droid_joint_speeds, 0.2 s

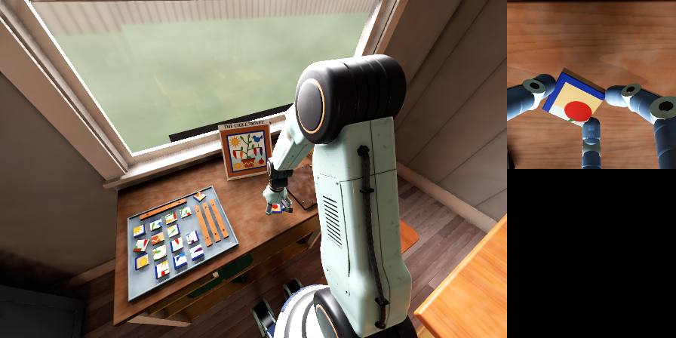R joints 14 22 126 7 25 -79, 350 -91 63, -1 1 -100, 51 86 0, 45, tips 0 -45 147, 19 12 146, -20 12 146. Torso joints 248. Base. Camera 45 172 717, 61 -33 -72, -48 -88 0

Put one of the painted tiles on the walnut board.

[0.69, 0.17, -0.28, 0.20, 0.16, -1.39, 0.79, 0.000, 0.000, 0.000, 0.000, 0.000, 0.000, 0.000, 0.000, 0.000, 0.000, 0.000, 0.000, 0.00]
